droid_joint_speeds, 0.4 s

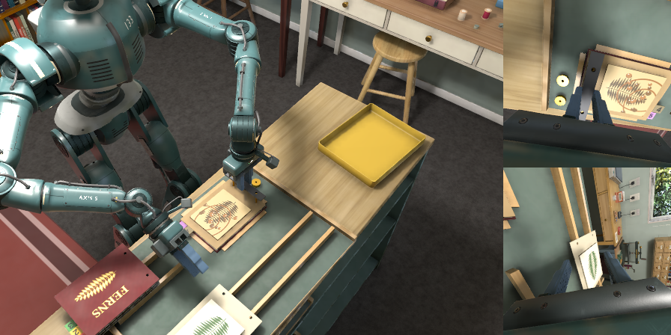R joints 79 49 -98 95 18 -45 -7, 652 -252 101, 87 0 -50, 50 0 87, 60. L joints 90 8 -101 61 96 -80 50, 555 26 78, 0 0 -100, -5 -100 0, 20. Torso joints 409. Base. Camera 1084 -568 1085, -42 49 -76, 76 64 0

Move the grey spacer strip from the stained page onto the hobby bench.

[0.00, 0.00, 0.00, 0.00, 0.00, 0.00, 0.00, 0.45, -0.04, -0.18, 0.08, -0.66, 0.02, -0.11, -0.48, 0.85, 0.000, 0.000, 0.000, 0.000]
